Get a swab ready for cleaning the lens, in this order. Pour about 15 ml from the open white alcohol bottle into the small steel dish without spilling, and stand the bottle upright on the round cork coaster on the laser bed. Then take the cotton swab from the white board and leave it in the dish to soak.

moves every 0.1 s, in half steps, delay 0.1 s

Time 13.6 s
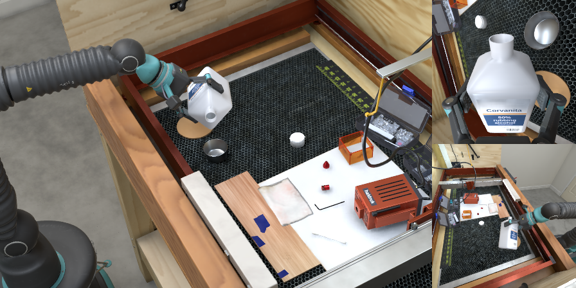C545 R469781563569572507431568474083e336749533

R499498498
hold
hold
hold
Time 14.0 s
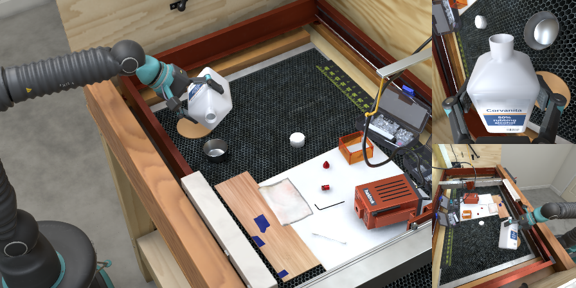C545 R469782563569572507431568475083e336749533

hold
hold
R498500501504500500500
R498502501507500501500
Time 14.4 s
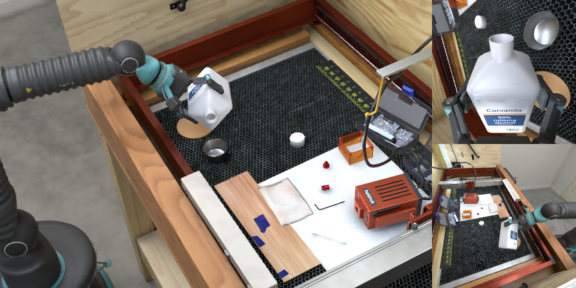C545 R469782563569572507431568475083e336749533

hold
hold
hold
hold
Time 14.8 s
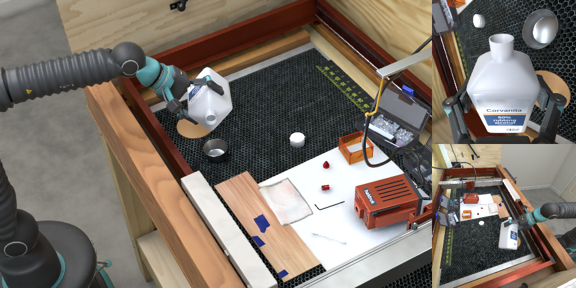C545 R469782563568572509431568476083e336749533

R498498501506500499500
R498500501
R499500498504500500500
hold
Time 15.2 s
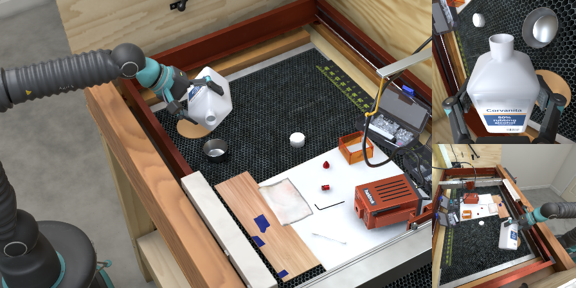C545 R469783563569572510431569478083e336749533

hold
hold
hold
R498498501504500500500
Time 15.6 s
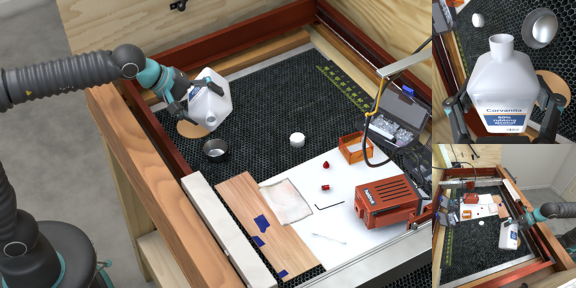C545 R469783563568572510431569478083e336749533

R498500501506500499500
hold
hold
R499498498503500501500
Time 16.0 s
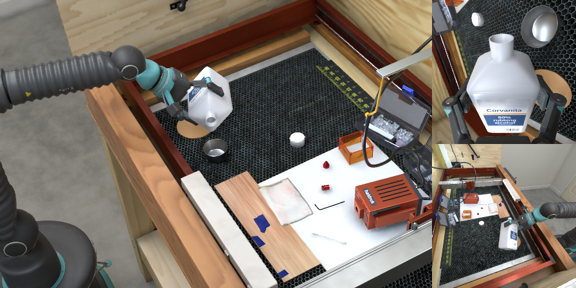C545 R469783563569572512431569479083e335749533

hold
hold
R498496501
hold
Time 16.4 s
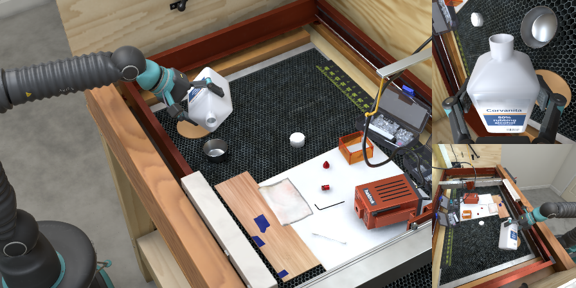C545 R469783563568572512431569479083e335749533

R498498501504500500500
R498500501506500499500
hold
hold
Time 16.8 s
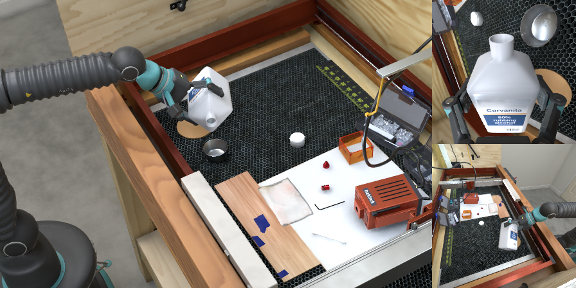C545 R469784563568572513431569480083e335749533

R500496500503500501500
hold
R499498498
hold
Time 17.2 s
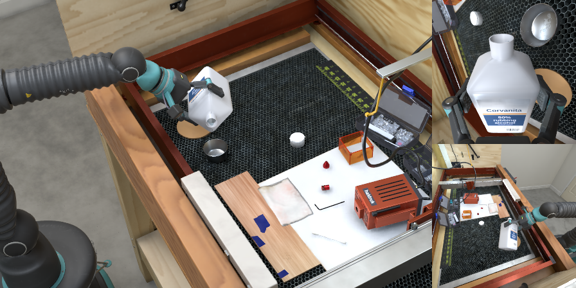C545 R469784563568572514431569481083e335749533

hold
hold
hold
hold
